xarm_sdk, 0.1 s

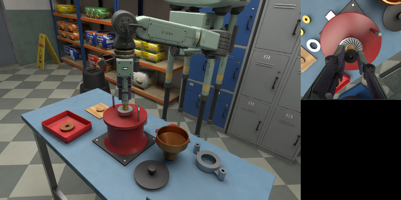R 760 97 200, 0 0 -100, 68 74 0, 24. Camera 1177 531 512, -70 -54 -47, -63 78 5
arm.set_servo_cartesian([760.0, 97.0, 200.1, -180.0, 0.2, 137.5])
arm.set_gripper_position(167)

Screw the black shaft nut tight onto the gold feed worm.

arm.set_servo_cartesian([760.0, 97.0, 198.2, -180.0, 0.2, 107.5])
arm.set_gripper_position(0)
